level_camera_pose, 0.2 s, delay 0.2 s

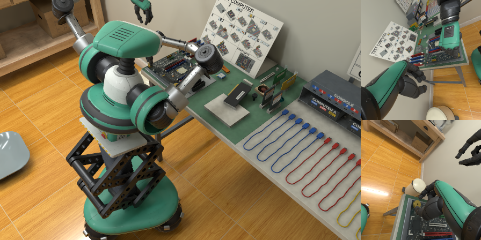R -168 1062 1377, 1 100 0, -40 0 92, 12, tips 14 29 124, 16 67 125, 7 45 63, -10 43 56, -22 42 51. L -199 939 1565, 1 100 1, -94 1 34, 13, tips 15 -33 125, 24 -61 126, 7 -61 126, -10 -41 66, -21 -39 59. Base. Camera 1964, -1 74 67, 100 1 0
R458765594501600500460500592012t500500500i500500500m500500500r500500500l500500500 L450735641501600501406501534013t500500500i500500500m500500500r500500500l500500500 B500500500

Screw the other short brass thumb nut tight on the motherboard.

R459766594501600500408501540019t501494500i499503500m500499510r500497508l501497507 L450735641501600501406500534014m500501500
